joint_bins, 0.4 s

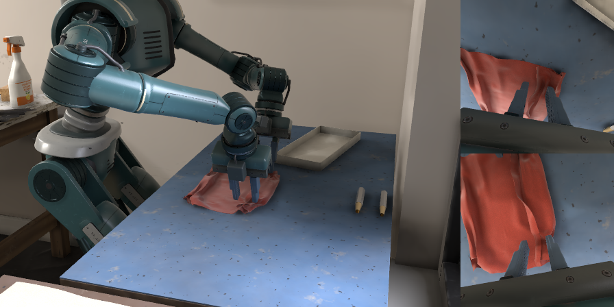R joints 77 77 -97 114 -84 58 -49, 384 -288 30, 6 37 -93, 99 -17 0, 30. L joints 60 6 -75 88 68 -80 -23, 403 -114 29, -6 -36 -93, 99 -14 -1, 30. Torso joints 319. Base. Camera 502 -1341 475, -13 94 -32, 99 15 1

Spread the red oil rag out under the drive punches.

141 122 108 119 132 120 123 1 127 124 127 116 128 130 121 0 127 128 128 128
